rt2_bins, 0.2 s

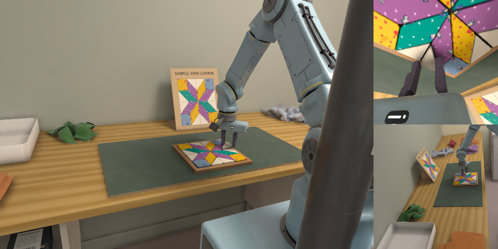R 550 -61 41, 0 0 -100, 71 70 0, 30. Base. Camera -214 424 405, 87 -37 -32, -38 -92 4

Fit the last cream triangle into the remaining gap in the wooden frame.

0 128 128 125 128 128 128 154 128 128 128
